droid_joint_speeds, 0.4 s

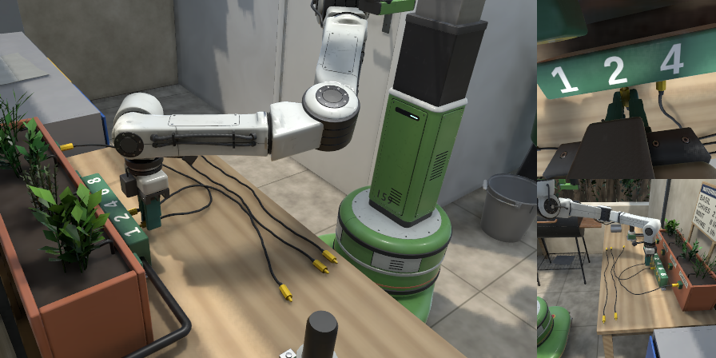R joints -50 70 89 83 -70 -89 -33, 843 45 45, 0 0 -100, 0 -100 0, 13. Torso joints 437. Base. Camera 1109 761 613, -52 -67 -53, -80 59 5

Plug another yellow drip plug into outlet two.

[0.09, 0.01, -0.04, -0.16, -0.01, 0.01, 0.08, 1.00, 0.000, 0.000, 0.000, 0.000]
